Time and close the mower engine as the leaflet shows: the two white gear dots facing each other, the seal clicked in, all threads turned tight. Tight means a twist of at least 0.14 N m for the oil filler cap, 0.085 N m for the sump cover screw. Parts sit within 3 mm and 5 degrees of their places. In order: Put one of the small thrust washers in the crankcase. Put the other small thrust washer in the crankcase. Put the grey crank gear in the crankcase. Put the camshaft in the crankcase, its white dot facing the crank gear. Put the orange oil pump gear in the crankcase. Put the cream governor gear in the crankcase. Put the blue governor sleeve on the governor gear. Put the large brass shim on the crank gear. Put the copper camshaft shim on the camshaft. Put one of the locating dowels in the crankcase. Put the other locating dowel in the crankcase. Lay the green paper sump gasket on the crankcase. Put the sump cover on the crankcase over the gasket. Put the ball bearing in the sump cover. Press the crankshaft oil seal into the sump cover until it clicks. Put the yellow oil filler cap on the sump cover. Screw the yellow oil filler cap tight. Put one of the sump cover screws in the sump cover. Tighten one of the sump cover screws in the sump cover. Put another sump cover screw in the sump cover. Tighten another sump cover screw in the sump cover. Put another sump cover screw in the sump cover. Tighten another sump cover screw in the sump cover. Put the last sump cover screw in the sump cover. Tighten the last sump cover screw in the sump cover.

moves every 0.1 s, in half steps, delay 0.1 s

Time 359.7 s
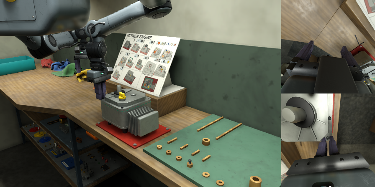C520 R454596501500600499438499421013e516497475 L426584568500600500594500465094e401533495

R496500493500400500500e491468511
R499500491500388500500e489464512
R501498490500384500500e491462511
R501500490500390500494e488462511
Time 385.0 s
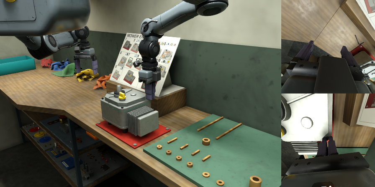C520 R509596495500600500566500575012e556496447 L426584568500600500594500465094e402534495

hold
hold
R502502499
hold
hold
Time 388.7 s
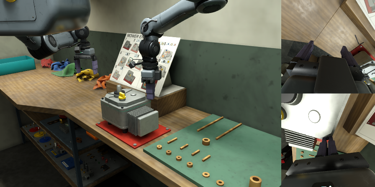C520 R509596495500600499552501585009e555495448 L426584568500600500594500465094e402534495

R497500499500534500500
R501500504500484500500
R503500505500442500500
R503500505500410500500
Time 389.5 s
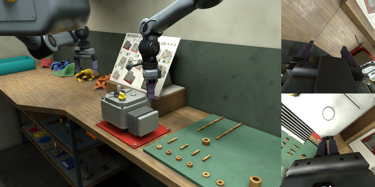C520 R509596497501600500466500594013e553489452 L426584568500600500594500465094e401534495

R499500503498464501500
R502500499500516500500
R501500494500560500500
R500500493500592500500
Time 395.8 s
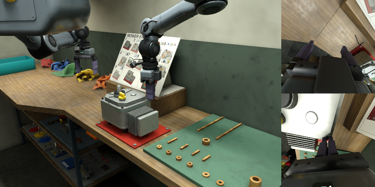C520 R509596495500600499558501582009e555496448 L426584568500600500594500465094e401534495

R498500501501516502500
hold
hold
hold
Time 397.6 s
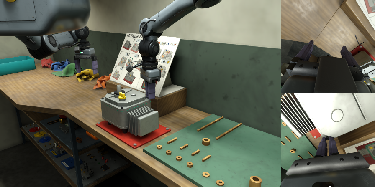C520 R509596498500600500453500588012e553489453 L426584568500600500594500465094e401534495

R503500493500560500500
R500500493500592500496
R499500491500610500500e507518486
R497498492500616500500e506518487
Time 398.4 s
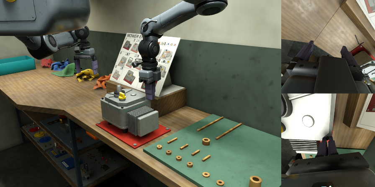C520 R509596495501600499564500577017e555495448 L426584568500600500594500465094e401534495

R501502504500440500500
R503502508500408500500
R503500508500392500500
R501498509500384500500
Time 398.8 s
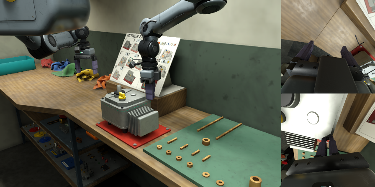C520 R509596496501600500519500598013e554492450 L426584568500600500594500465094e401534495

R499500510500388500494
R499500506500422500500
R501500504500466500500
R500500500500516500500
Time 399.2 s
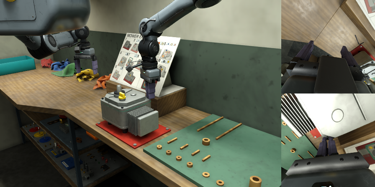C520 R509596497501600500453500588009e553489452 L426584568500600500594500465094e401534495

R502500496500560500497
R503500493500592500497
R502500492500610500497e507518486
R499500491500616500497
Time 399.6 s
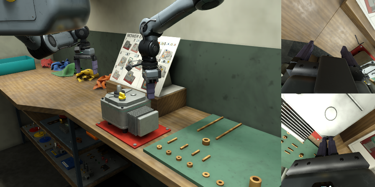C520 R510596496501600499501501600009e554493450 L426584568500600500594500465094e401534495

R497500492500610500504
R498500497500578500500
R499500498500536500500
R502500503500484500500
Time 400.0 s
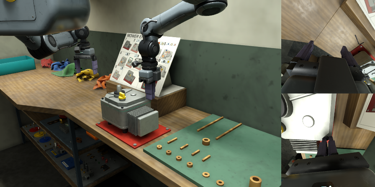C520 R509596495500600499563501577009e555496448 L426584568500600500594500465094e401534495

R503500508500440500500
R503500508500408500500
R501500509500390500500
R499500510500386500500e492472520
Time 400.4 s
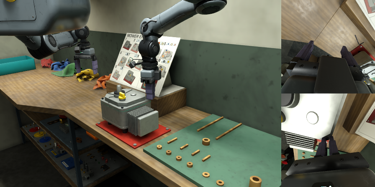C520 R510596496501600499518501598013e554493450 L426584568500600500594500465094e401534495

R498500508500390500494
R499500506500422500500
R499500503500464500500
R501500497500516500500
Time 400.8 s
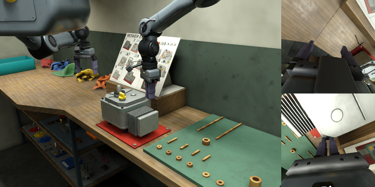C520 R509596498501600500453501588013e553489453 L426584568500600500594500465094e402534495

R501500494500560500500
R500500493501592502500
R499500491501608502500
R497500492500616500497
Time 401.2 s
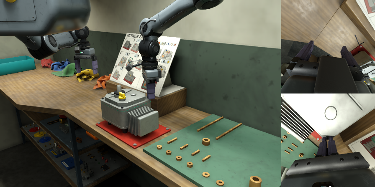C520 R510596496501600500501500600009e555493450 L426584568500600500594500465094e402534495

R496500493500612500503
R495500496500578500500
R496500501500540500500
R497500502501516502500
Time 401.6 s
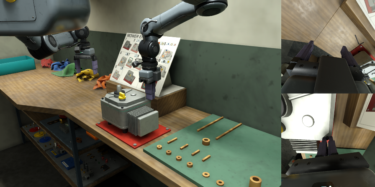C520 R509596494501600499564500577011e555496448 L426584568500600500594500465094e402534495

R500500500
R502500499500500500500
hold
hold
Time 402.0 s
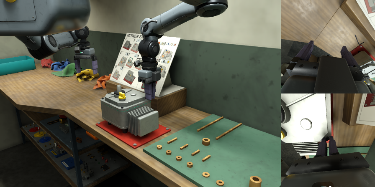C520 R509596495500600499567500574012e555497448 L426584568500600500594500465094e402534495

hold
R501500502500468500500
R503500505500432500500
R504500507500406500500e496474515
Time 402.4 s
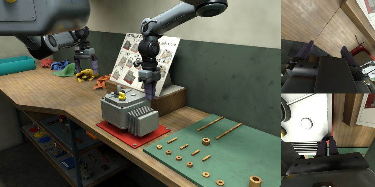C520 R509596495500600499553500585012e555495448 L426584568500600500594500465094e402534495

R503498508500392500500
R499498510500386500500
R498500508500390500495
R499500506500422500500
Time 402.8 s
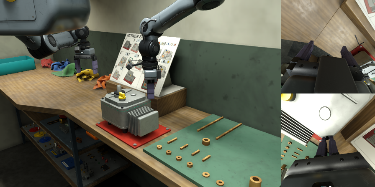C520 R509596497501600500476500597012e553490452 L426584568500600500594500465094e401534495

R499500503500464500500
R502500499500516500500
R502500496500560500496
R502500492500590500500
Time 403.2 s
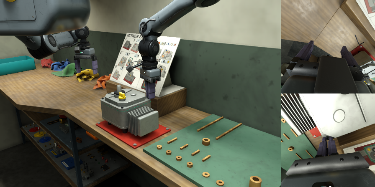C520 R510596497501600500464501593009e554490452 L426584568500600500594500465094e401534495

R499500491500608500500
R497500492500616500500
R497500492500610500510
R497500495500578500504
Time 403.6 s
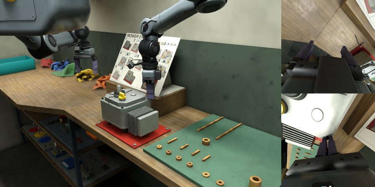C520 R509596495501600499543501590009e555495448 L426584568500600500594500465094e401534495

R497500499500536500500
R501500504502484499500
R503500505500440500500
R502500506500408500500e497476514
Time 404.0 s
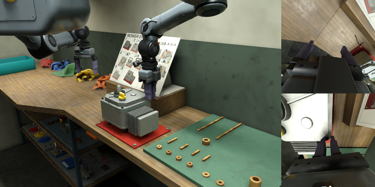C520 R509596495501600500553500585018e555495448 L426584568500600500594500465094e401534495

R501500509500390500500
R499500510500384500500
R499500510500390500494
R499498506500424500500
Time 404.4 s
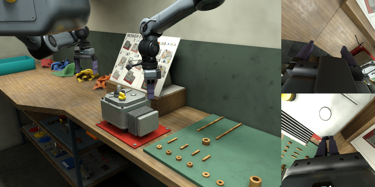C520 R509596497501600500475500597009e554490452 L426584568500600500594500465094e402534495

R501498504500466500500
R502498499500516500500
R502498496500560500497
R503498493500590500497
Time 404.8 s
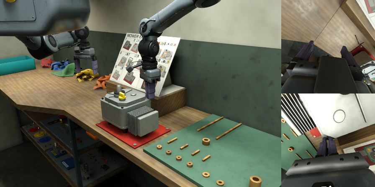C520 R509596497501600500464500593009e554490452 L426584568500600500594500465094e402534495

R502498492500608500497
R499498491500616500497
R497498492500610500504
R498498497500578500500
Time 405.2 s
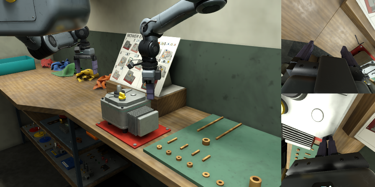C520 R509596495501600499543500590009e555496448 L426584568500600500594500465094e402534495

R499498498500536500500
R502498503501484502500e499488506
R503500505500440500500
R503502508500410500500
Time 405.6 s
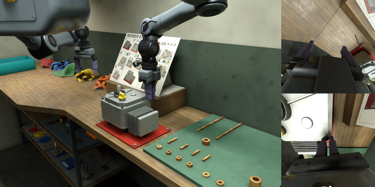C520 R509596495501600500553500585013e555494449 L426584568500600500594500465094e401534495

R501502509500392500500
R501500509500384500500
R498498508500388500494
R497498507500422500500
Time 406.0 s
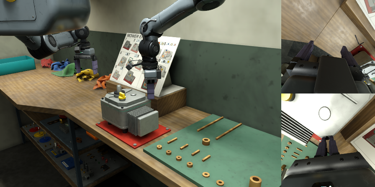C520 R510596497501600500475500597013e554490452 L426584568500600500594500465094e401534495

R499500503500464500500
R501500497500516500500
R501500494500560500500
R500500493500590500500
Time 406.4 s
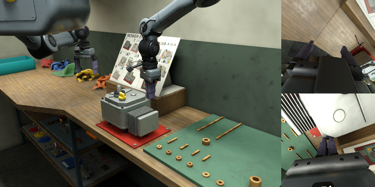C520 R510596497501600500464500593009e554490452 L426584568500600500594500465094e401534495

R499500491500610500500
R497500492501616502497
R496500493501610502504
R495500496500578500500
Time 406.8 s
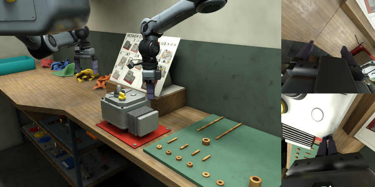C520 R510596495501600500543500590009e555496448 L426584568500600500594500465094e401534495

R497500499500542500500
R498500501500516500500
R499500503500504500500
hold
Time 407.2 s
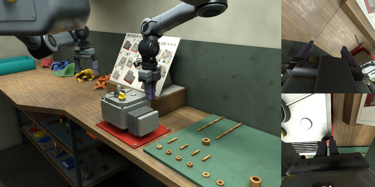C520 R509596495501600499567500574013e555497448 L426584568500600500594500465094e401534495

hold
hold
hold
R501500502500468500500
R503500505500432500500e499480510
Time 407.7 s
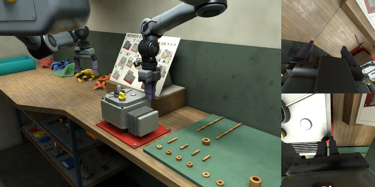C520 R509596495501600499559500580013e555496448 L426584568500600500594500465094e401534495

R503500508500408500500
R503500508500392500500
R501500509500384500500
R499500510500390500494
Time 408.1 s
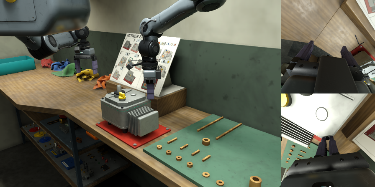C520 R510596497501600500486500599013e554491451 L426584568500600500594500465094e402534495

R497500507501422502500
R497500502501464502500
R501500497500516500500
R502498496500560500500
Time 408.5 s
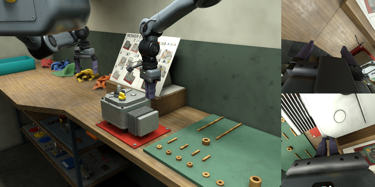C520 R509596497500600501458500591009e554490452 L426584568500600500594500465094e402534495

R503500493500592500500
R500500493500608500500
R499498491500616500497
R497498492500610500504e504516488
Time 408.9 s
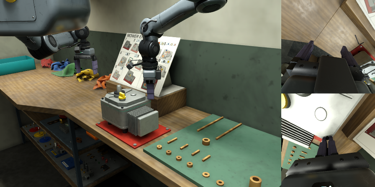C520 R509596495501600500534500594008e555495448 L426584568500600500594500465094e402534495

R497498495500576500500e503508493
R499498498500536500500
R501498504500486500500
R502500506500440500500
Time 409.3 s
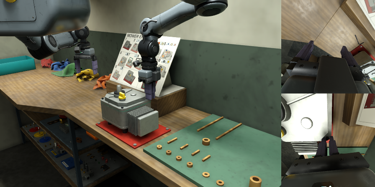C520 R509596495501600500559500581013e555496448 L426584568500600500594500465094e402534495

R502502506500408500500
R503500508500392500500
R501500509500384500500
R499500510500388500494
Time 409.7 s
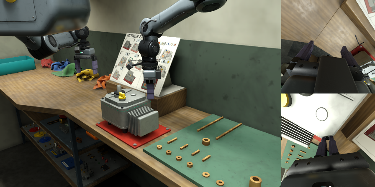C520 R510596497501600501486500599013e554492451 L426584568500600500594500465094e402534495

R497500507500422500500
R497500502500466500500
R501500497500516500500
R502500496500560500500e504506492
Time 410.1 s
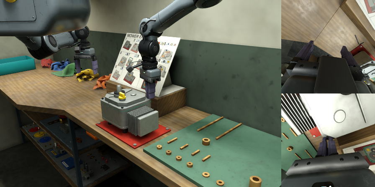C520 R509596497501600501458500591008e554490452 L426584568500600500594500465094e402534495

R501500494501592502500
R500500493501608502497
R497500492500616500504
R497500492500612500510
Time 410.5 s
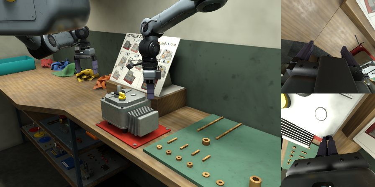C520 R509596495501600500533500594008e555494449 L426584568500600500594500465094e401534495

R497500495500578500504
R497500499500534500500
R501500504500484500500
R503500505500442500500
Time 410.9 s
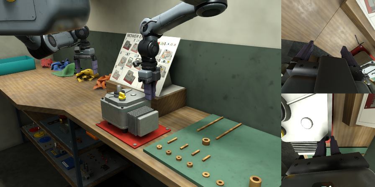C520 R509596495501600500559499581018e555496448 L426584568500600500594500465094e401534495

R502500506500410500500
R503500508500390500500e499472513
R501500512500384500500
R499500510500390500495
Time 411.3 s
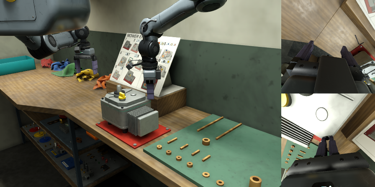C520 R510596497501600501486499599012e554491451 L426584568500600500594500465094e401534495

R497500507500422500500
R498498504500464500497
R500498500500516500500
R502498496500560500497
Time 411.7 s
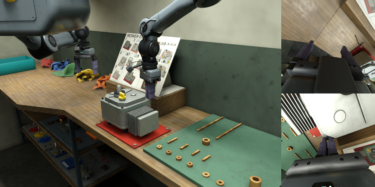C520 R509596497501600501458500591009e554490452 L426584568500600500594500465094e402534495

R501498494501592502500
R500498493501610502500
R497498492500616500500
R496498493500610500504
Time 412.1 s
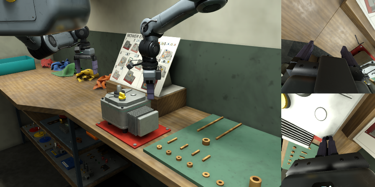C520 R509596495501600500534500594009e555495449 L426584568500600500594500465094e402534495

R498498497500576500500
R497498499500540500500
R498498501501518502500
hold
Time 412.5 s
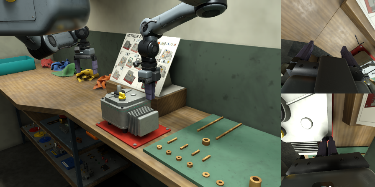C520 R509596495501600500567499574013e555497447 L426584568500600500594500465094e402534495

R502502499500500500500
hold
hold
hold
R501500502500468500500
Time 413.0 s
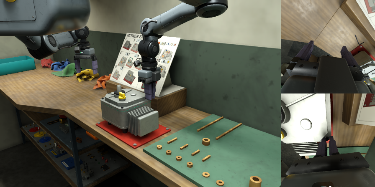C520 R509596495501600500567499574013e555497447 L426584568500600500594500465094e401534495

R503500505500432500500e498480511
R503498508500406500500
R503498508500392500500
R501500509500384500500
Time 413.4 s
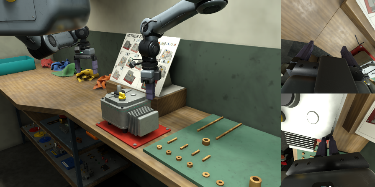C520 R509596496500600501518499598013e555492450 L426584568500600500594500465094e401534495

R499500510500390500494
R497500507500424500500
R497500502500464500500
R501500497500514500500
